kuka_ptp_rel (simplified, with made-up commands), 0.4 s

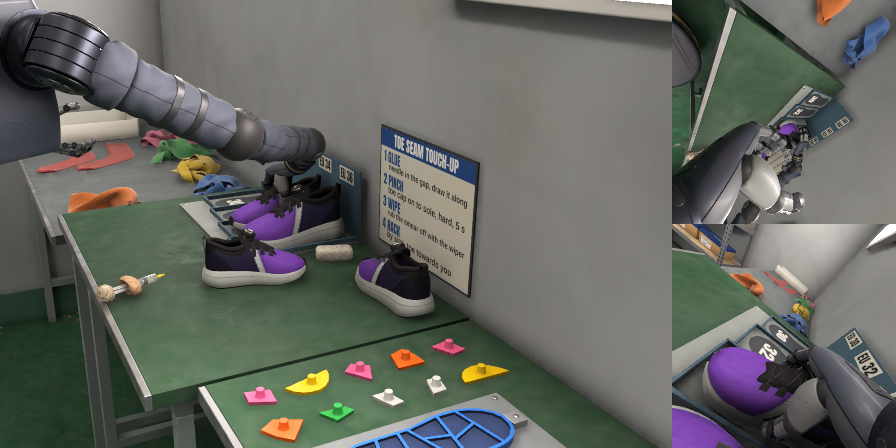R joints 57 19 -60 38 103 -52 -71, 676 -124 922, 5 16 -99, 42 89 17, 84, tips 15 -3 124, 21 97 126, 4 96 126, -12 97 121, -28 96 106. L joints -27 51 13 116 -64 43 -67, 449 272 1104, 62 -71 33, -15 31 94, 72, tips 15 -3 124, 21 -90 125, 4 -91 125, -13 -90 122, -27 -89 109. Torso joints 846. Base. Camera -666 -1238 1504, 77 54 -34, 57 -82 0

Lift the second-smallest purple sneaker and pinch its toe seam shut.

R: PTP_REL {A1 0.25, A2 1.86, A3 -0.36, A4 3.70, A5 -0.81, A6 -0.20, A7 2.88}
R: GRIP(69.2)
R: SET_thumb({thumb_x 0.0, thumb_y 15.9, thumb_z 1.1})
R: SET_index({index_x -1.0, index_y -7.8, index_z 1.0})
R: SET_middle({middle_x -0.1, middle_y -3.5, middle_z 0.0})
R: SET_ring({ring_x -0.1, ring_y -3.9, ring_z 0.1})
R: SET_little({little_x -0.1, little_y -2.4, little_z 0.9})
L: PTP_REL {A1 -0.04, A2 0.01, A3 0.01, A4 0.07, A5 -0.03, A6 -0.04, A7 0.03}
